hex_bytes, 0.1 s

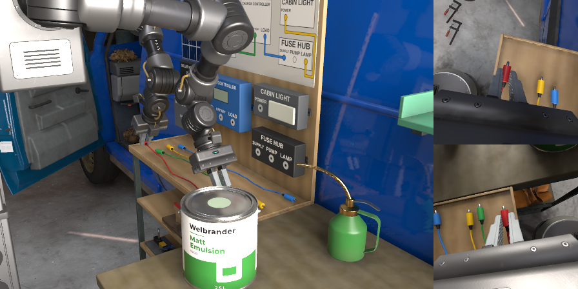R 17 498 1053, 32 83 -47, -84 1 -55, 12. L -252 498 1489, -29 82 49, 86 0 51, 13. Base. Camera 1387, 0 33 95, 100 1 0

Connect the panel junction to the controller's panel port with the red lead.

7FE83F6FF8C47BF768FFA8787B974B7507D88AAFFF800800800
